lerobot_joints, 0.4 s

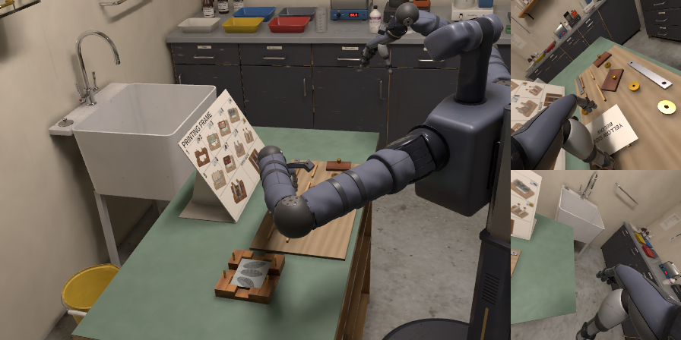R joints 97 53 -63 107 -106 97 -132, 538 -247 293, 0 0 -100, 100 0 0, 96, tips 15 -12 123, 21 106 124, 4 106 125, -13 107 122, -28 104 102. L joints 58 81 -63 118 99 -53 -27, 443 284 55, 1 -1 -100, -54 84 -1, 95, tips 15 8 124, 24 -102 125, 6 -102 125, -10 -40 66, -21 -39 59. Torso joints 655. Base. Camera -607 1228 966, 68 -54 -50, -65 -75 -8
{"right_j1.pos": 96.9, "right_j2.pos": 53.4, "right_j3.pos": -62.6, "right_j4.pos": 107.1, "right_j5.pos": -106.0, "right_j6.pos": 97.3, "right_j7.pos": -131.6, "right_grip.pos": 100, "right_thumb_x.pos": 14.9, "right_thumb_y.pos": -12.0, "right_thumb_z.pos": 123.1, "right_index_x.pos": 21.1, "right_index_y.pos": 105.6, "right_index_z.pos": 124.2, "right_middle_x.pos": 3.9, "right_middle_y.pos": 106.3, "right_middle_z.pos": 125.3, "right_ring_x.pos": -12.5, "right_ring_y.pos": 106.7, "right_ring_z.pos": 121.6, "right_little_x.pos": -28.1, "right_little_y.pos": 104.3, "right_little_z.pos": 102.2, "left_j1.pos": 57.5, "left_j2.pos": 80.6, "left_j3.pos": -63.3, "left_j4.pos": 117.7, "left_j5.pos": 99.1, "left_j6.pos": -52.8, "left_j7.pos": -27.1, "left_grip.pos": 99, "left_thumb_x.pos": 15.0, "left_thumb_y.pos": 8.4, "left_thumb_z.pos": 124.0, "left_index_x.pos": 23.6, "left_index_y.pos": -101.7, "left_index_z.pos": 125.2, "left_middle_x.pos": 6.0, "left_middle_y.pos": -101.6, "left_middle_z.pos": 125.4, "left_ring_x.pos": -9.7, "left_ring_y.pos": -40.0, "left_ring_z.pos": 66.0, "left_little_x.pos": -20.9, "left_little_y.pos": -39.0, "left_little_z.pos": 59.4, "t1.pos": 654.7, "forward.pos": 0.0, "left.pos": 0.0, "turn_left.pos": 0.0}

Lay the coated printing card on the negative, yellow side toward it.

{"right_j1.pos": 96.9, "right_j2.pos": 53.4, "right_j3.pos": -62.6, "right_j4.pos": 107.1, "right_j5.pos": -106.0, "right_j6.pos": 97.3, "right_j7.pos": -131.6, "right_grip.pos": 100, "right_thumb_x.pos": 14.9, "right_thumb_y.pos": -12.0, "right_thumb_z.pos": 123.1, "right_index_x.pos": 21.1, "right_index_y.pos": 105.6, "right_index_z.pos": 124.3, "right_middle_x.pos": 3.9, "right_middle_y.pos": 106.3, "right_middle_z.pos": 125.3, "right_ring_x.pos": -12.6, "right_ring_y.pos": 106.7, "right_ring_z.pos": 121.6, "right_little_x.pos": -28.2, "right_little_y.pos": 104.3, "right_little_z.pos": 102.2, "left_j1.pos": 56.0, "left_j2.pos": 80.6, "left_j3.pos": -64.1, "left_j4.pos": 117.7, "left_j5.pos": 98.1, "left_j6.pos": -50.9, "left_j7.pos": -27.5, "left_grip.pos": 99, "left_thumb_x.pos": 15.1, "left_thumb_y.pos": 8.3, "left_thumb_z.pos": 124.0, "left_index_x.pos": 23.6, "left_index_y.pos": -101.6, "left_index_z.pos": 125.2, "left_middle_x.pos": 5.9, "left_middle_y.pos": -101.5, "left_middle_z.pos": 125.4, "left_ring_x.pos": -9.7, "left_ring_y.pos": -39.9, "left_ring_z.pos": 65.9, "left_little_x.pos": -20.6, "left_little_y.pos": -39.0, "left_little_z.pos": 59.5, "t1.pos": 654.7, "forward.pos": 0.0, "left.pos": 0.0, "turn_left.pos": 0.0}
